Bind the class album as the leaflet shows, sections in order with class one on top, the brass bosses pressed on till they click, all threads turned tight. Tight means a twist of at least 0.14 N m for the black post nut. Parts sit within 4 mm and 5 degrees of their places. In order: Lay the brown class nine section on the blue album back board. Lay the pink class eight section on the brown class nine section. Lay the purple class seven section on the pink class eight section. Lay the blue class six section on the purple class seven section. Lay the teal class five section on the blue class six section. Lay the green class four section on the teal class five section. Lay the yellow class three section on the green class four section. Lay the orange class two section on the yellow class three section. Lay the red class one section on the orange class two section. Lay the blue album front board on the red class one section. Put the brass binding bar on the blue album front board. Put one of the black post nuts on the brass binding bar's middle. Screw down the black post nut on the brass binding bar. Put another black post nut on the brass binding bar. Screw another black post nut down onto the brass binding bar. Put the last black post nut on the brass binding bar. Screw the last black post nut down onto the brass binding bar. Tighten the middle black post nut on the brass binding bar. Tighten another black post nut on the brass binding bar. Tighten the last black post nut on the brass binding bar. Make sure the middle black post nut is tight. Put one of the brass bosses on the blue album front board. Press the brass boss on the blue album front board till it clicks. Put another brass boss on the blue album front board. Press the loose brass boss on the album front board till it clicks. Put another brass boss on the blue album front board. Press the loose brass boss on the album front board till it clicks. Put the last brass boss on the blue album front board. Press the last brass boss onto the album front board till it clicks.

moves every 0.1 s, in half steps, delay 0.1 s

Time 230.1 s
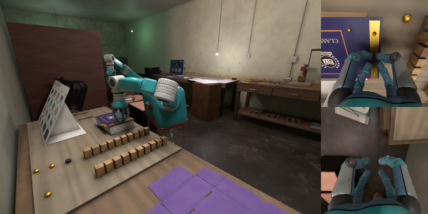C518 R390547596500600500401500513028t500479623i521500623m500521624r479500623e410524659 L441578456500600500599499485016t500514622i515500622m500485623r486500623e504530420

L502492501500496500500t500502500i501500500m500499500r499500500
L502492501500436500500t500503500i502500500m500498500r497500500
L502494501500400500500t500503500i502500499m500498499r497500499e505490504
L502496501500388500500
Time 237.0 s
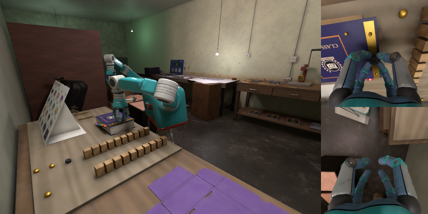C518 R390547596500600500401500513028t500479623i521500623m500521624r479500623e410524659 L441578456501600500598499481020t500516623i517500624m500482624r484500623e504530420

L502496501498406499500i503500500m500498500e502488505
L502496501499408502500t500502500i501500500
L502498501499428502500t500495500i496500500m500504500r503500501
L502504501500462500500t500495500r503500501
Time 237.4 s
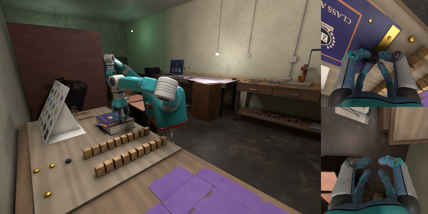C518 R390547596500600500401500513028t500479623i521500623m500521624r479500623e410524659 L441578456500600499584500554026t500519623i520500623m500480623r481500622e504528421

L502504501t500495500i496500500m500505500r504500501
Lt500501500i495500500m500505500r505500500
Lt500501500i501500500m500499500r506500500
Lt500495498i495500498m500505498r506500498
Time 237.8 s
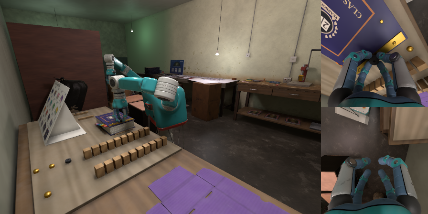C518 R390547596500600500401500513028t500479623i521500623m500521624r479500623e410524659 L441578456500600499574500568019t500516624i516500624m500484624r484500624e504528421

Lt500488495i486500493m500514493r514500492
L500500500500522500500t500487494i483500491m500517491r517500490
L500498500500556500500
L500498500500564500500t500494497i492500496m500508496r508500496
L500496500500544500500t500501500i501500500m500499500r500500501
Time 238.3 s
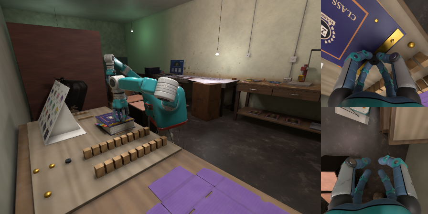C518 R390547596500600500401500513028t500479623i521500623m500521624r479500623e410524659 L441579456501600499585500553016t500514623i515500623m500485623r486500623e504529420

L502496501500520500500t500502500i502500500m500498500r498500500
Lt500503500i503500500m500497500r497500500
Lt500503500i504500500m500496500r497500499
Lt500503500r497500500
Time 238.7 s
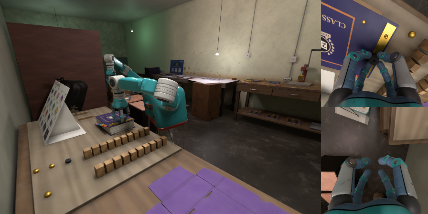C518 R390547596500600500401500513028t500479623i521500623m500521624r479500623e410524659 L441578456501600499594500534021t500517623i518500623m500482623r483500624e503530420

Li501500500m500498500r496500500
L500496500t500502500i501500500m500499500
L500494500m500499500
L502490501
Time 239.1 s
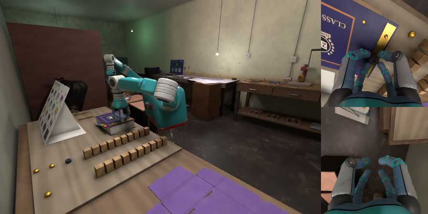C518 R390547596500600500401500513028t500479623i521500623m500521624r479500623e410524659 L441578456501600499594500534027t500520623i520500623m500479623r480500624e503530420

L502484501
L502478501
L502472501e505488504
L502470501
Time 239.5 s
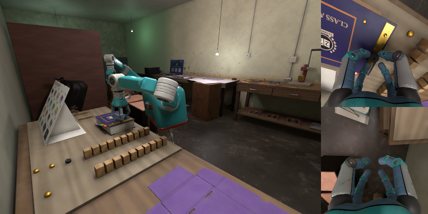C518 R390547596500600500401500513028t500479623i521500623m500521624r479500623e410524659 L441576456501600500594500534029t500521623i521500623m500479623r479500624e503529420

L502470501
L502476501
hold
hold
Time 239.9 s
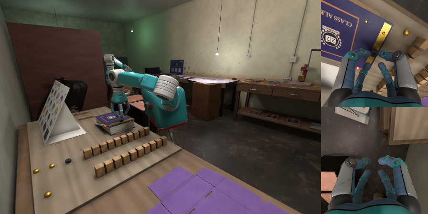C518 R390547596500600500401500513028t500479623i521500623m500521624r479500623e410524659 L441570456501600499594500534029t500521623i521500623m500479623r479500624e504527421

hold
B500500498
B499500492
B497500482
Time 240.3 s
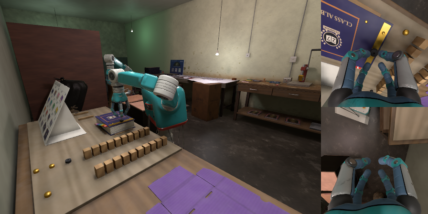C518 R390547596500600500401500513028t500479623i521500623m500521624r479500623e410524659 L441570456501600499594500534029t500521623i521500623m500479623r479500624e503527421

B496500471
L501496503499502502500 B495499462
R501498503 B494498454
L497498501 B493497445
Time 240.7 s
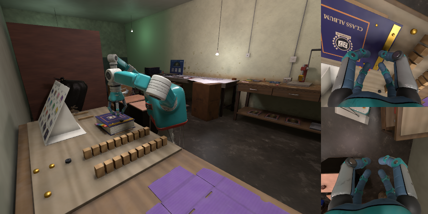C518 R395547606500600500402500521028t500479623i521500623m500521624r479500623e419524666 L434570462500600499597500525029t500521623i521500623m500479623r479500624e495527422

B492495438
B491494431
B491492422
R501498503 L501498503 B491490415
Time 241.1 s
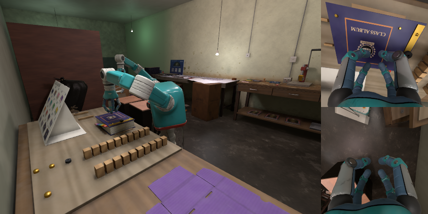C518 R408547622500600500407500537028t500479623i521500623m500521624r479500623e440524677 L422570474500600499600500509029t500521623i521500623m500479623r479500624e477527424

B490488408
L499498502 B490486403
R503496499 B490484399
B491482400
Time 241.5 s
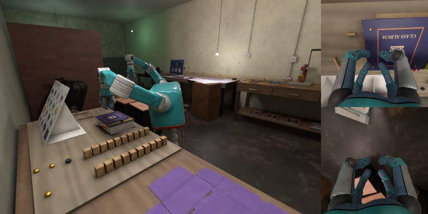C518 R428547641500600500417500556028t500479623i521500623m500521624r479500623e470524688 L409570493500600499599500487029t500521623i521500623m500479623r479500624e453527432

R500498500 B491480402
B491477406
B491474412
B491472416
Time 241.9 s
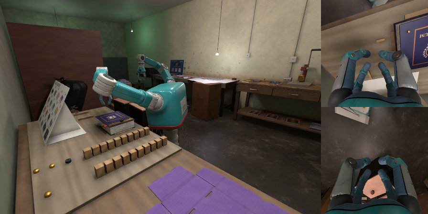C518 R452547656500600500433500574028t500479623i521500623m500521624r479500623e505524691 L399570517500600499593500464029t500521623i521500623m500479623r479500624e427527448

B491469421
B491467430
B492465437
B493463446
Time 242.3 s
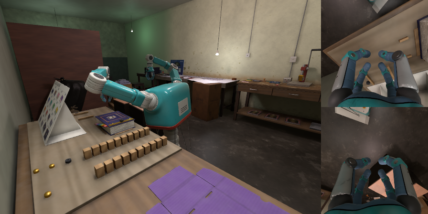C518 R473547664500600500448500585028t500479623i521500623m500521624r479500623e532524689 L395570536499600500585500448029t500521623i521500623m500479623r479500624e409527464

R499498502 L502498501 B494461460
L501498498 B495459476
B496458485
L503496497
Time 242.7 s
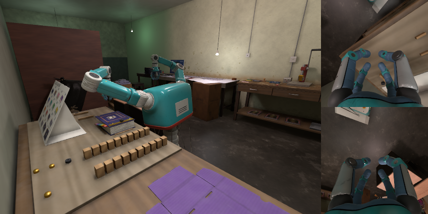C518 R485547667500600500458500591028t500479623i521500623m500521624r479500623e548524685 L393570549499600500579500438029t500521623i521500623m500479623r479500624e398527477

R500498500
R500496496
hold
hold
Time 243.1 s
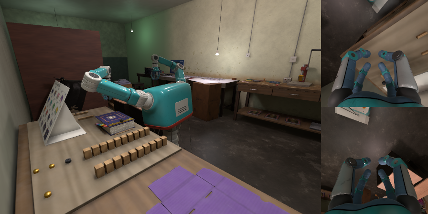C518 R484547668500600500457500590028t500479623i521500623m500521624r479500623e548524684 L393570549499600500579500439029t500521623i521500623m500479623r479500624e397527478

hold
hold
hold
L487480495500494500500t500502500i502500500m500498500r498500500 B500500500
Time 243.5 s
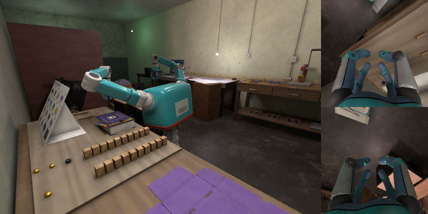C518 R484547668500600500457500590028t500479623i521500623m500521624r479500623e548524685 L393570549499600500579500439029t500521623i521500623m500479623r479500624e398527477

L470468490500488500500
L438484481500482500500i502500500
R511496500500502500500 L418506479500478500500
L405514474502474501500
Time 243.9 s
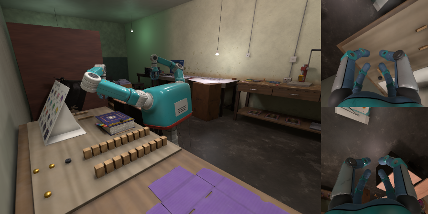C518 R483547668500600500457500590028t500479623i521500623m500521624r479500623e546524685 L383567546500600499585500447032t500523623i523500623m500477623r477500624e397527477

R501496498500500500500 L398520469500472500500
R497498501 L399520467500470500500
R498498499 L401518466500470500500e492508510
L402518465500472500500
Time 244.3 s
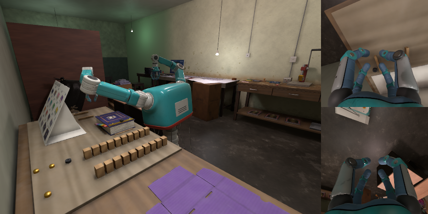C518 R484547668500600500458500591028t500479623i521500623m500521624r479500623e548524685 L364571541501600500593499463032t500523623i523500623m500477623r477500624e396531477

L403516469499472502500
R500498500500498500500 L408520471499474502500
L418522473499476502500
L446528480500482500500
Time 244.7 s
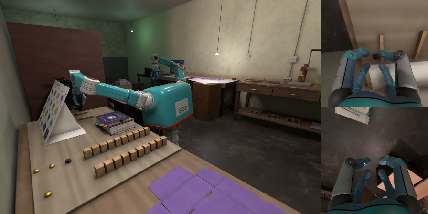C518 R484547668500600500457500590028t500479623i521500623m500521624r479500623e548524684 L341576533501600499599499486032t500523623i523500623m500477623r477500624e392533482

L473530491502490501500
L493518497501496503500
hold
hold
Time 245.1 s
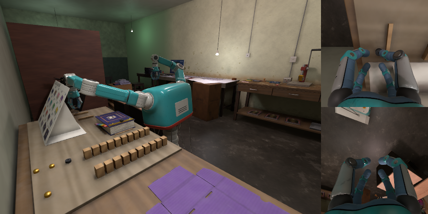C518 R484547667500600500457500590028t500479623i521500623m500521624r479500623e548524684 L336582531501600500600499493032t500523623i523500623m500477623r477500624e390536485

L503496499500500500500
L501498498
L501504492500498500500
L503514486
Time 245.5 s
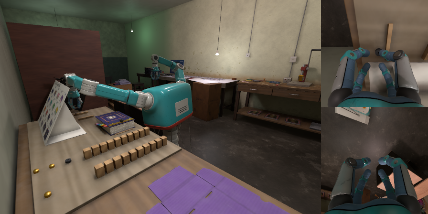C518 R484547668500600500457500590028t500479623i521500623m500521624r479500623e548524684 L336582531501600500600499493032t500523623i523500623m500477623r477500624e390536485

L503520488500498500500
L502524494
L503528499
L501526498
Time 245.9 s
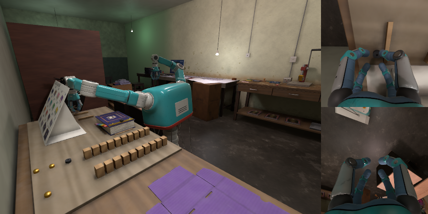C518 R484547668500600500457500590028t500479623i521500623m500521624r479500623e548524684 L336587529501600499600499494032t500523623i523500623m500477623r477500624e391537482

L501522498
L503516499
L502510501
L501504498t500497500i497500500m500503500r503500500
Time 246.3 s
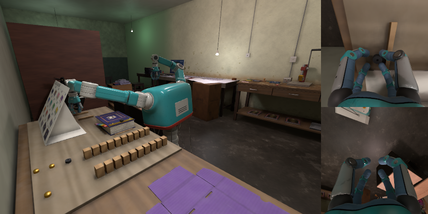C518 R484547668500600500457500590028t500479623i521500623m500521624r479500623e548524684 L336591529501600499600499494032t500523623i523500623m500477623r477500624e390539482

L501504498t500496498i495500498m500505498r506500498
L500502500t500492497i490500496m500510496r510500496
L498498504t500490496i487500494m500513494r513500494
L496496505t500496499i494500498m500506498r506500498
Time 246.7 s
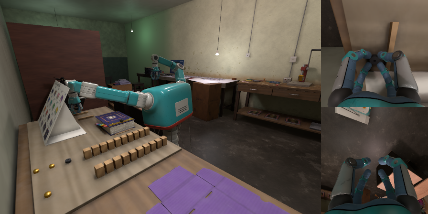C518 R484547667500600500457500590028t500479623i521500623m500521624r479500623e548524684 L336593529501600499600499494020t500517621i517500621m500483621r484500621e390540482

L496496505t500499500i497500499m500502500r503500499
Lt500498499i496500499
L503498499t500498499i497500499m500501500r502500499
L504498495i496500499m500502499r503500499
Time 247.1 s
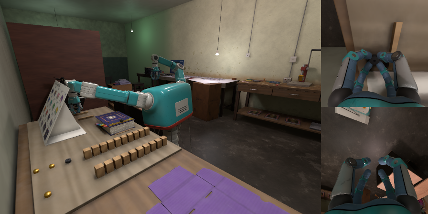C518 R484547668500600500457500590028t500479623i521500623m500521624r479500623e548524684 L335593530501600499600499494019t500517622i517500621m500484621r485500621e390540483

L505500493i495500498m500503498r504500498
Lt500497499m500504498e503494497
L503500499
Li495500498m500503499
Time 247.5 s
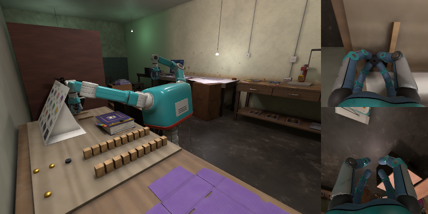C518 R484547668500600500457500590028t500479623i521500623m500521624r479500623e548524684 L336593530501600499600499494019t500516622i517500621m500484621r485500621e390539482

hold
Lt500497498i494500497m500504498r506500497
Lt500496498i492500497m500506498r507500497
Lt500495497i491500496m500507497r508500496
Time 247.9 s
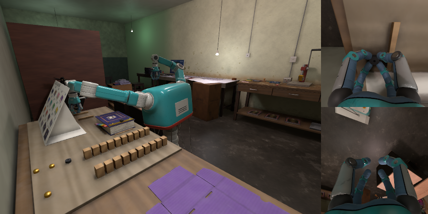C518 R484547667500600500457500590028t500479623i521500623m500521624r479500623e548524684 L336593530501600499600499494018t500516621i516500621m500484621r485500621e390539482

Lt500495498r508500497
hold
Lt500496499i494500498m500505498r506500498
Lt500499499i498500499m500502499r502500499
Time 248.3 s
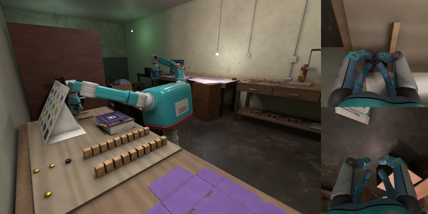C518 R484547667500600500457500590028t500479623i521500623m500521624r479500623e548524684 L336593530501600499600499494018t500516621i516500621m500485621r485500621e390539482

L501498498t500501500i501500500m500499500r499500500
Lt500502500i502500500m500498500r498500500
hold
hold
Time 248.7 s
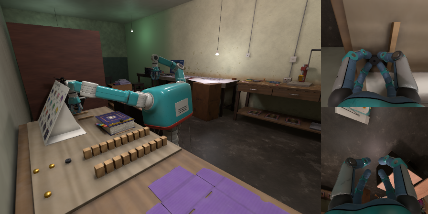C518 R484547667500600500457500590028t500479623i521500623m500521624r479500623e548524684 L336593530501600499600499494021t500518622i518500621m500483621r484500621e390539482

hold
hold
Lt500499502i500500502m500499503r500500502
Lt500498502i499500502m500500503
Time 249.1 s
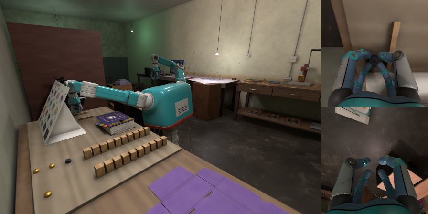C518 R484547667500600500457500590028t500479623i521500623m500521624r479500623e548524684 L336593530501600499600499494022t500518622i519500621m500482621r483500621e390539482

L503498499t500497501i498500501m500501502r501500502
Lt500495500i496500500m500504500r504500501
Lt500494500i495500500m500505500r505500500
Lt500500499i499500500m500501500r506500500
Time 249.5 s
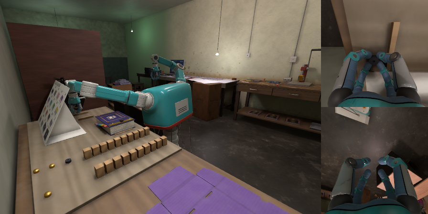C518 R484547667500600500457500590028t500479623i521500623m500521624r479500623e548524684 L336593530500600499600500494019t500515624i517500623m500482624r484500624e390539482

Lt500497497i495500497m500506497r506500497
Lt500493496i490500495m500511495r510500495
Lt500490495i486500492m500515492r514500492
Li487500493m500514493r513500493
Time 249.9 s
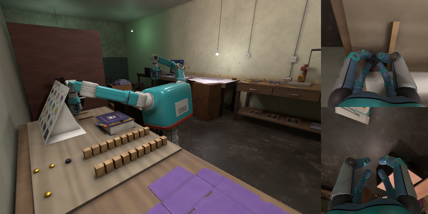C518 R484547667500600500457500590028t500479623i521500623m500521624r479500623e548524684 L336593529500600499600500494017t500514623i517500623m500483623r486500623e390539482

Li487500494
hold
hold
hold
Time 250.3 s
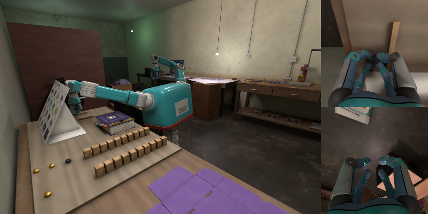C518 R484547667500600500457500590028t500479623i521500623m500521624r479500623e548524684 L336593529500600499600499494017t500514623i516500623m500484623r486500623e390539482

L502494501
L502488501
L500480500
L500476500
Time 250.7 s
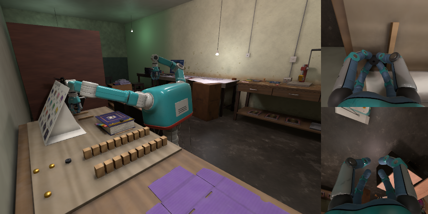C518 R484547668500600500457500590028t500479623i521500623m500521624r479500623e548524684 L336592530501600499600499494017t500514623i516500623m500484623r486500623e390539482

L501482498
hold
L501496498
hold
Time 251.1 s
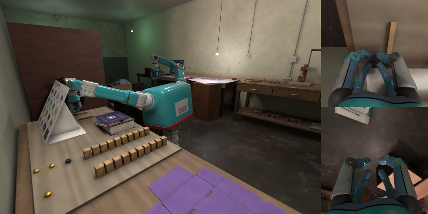C518 R484547667500600500457500590028t500479623i521500623m500521624r479500623e548524684 L336589529501600499600499494017t500514623i516500623m500484623r486500623e390538483

L502496501
R503486499e496502505 L502486501e499502497
R503468497502500501500e490496509 L503468499e496498494
R503454497e488482508 L502452496e496490494
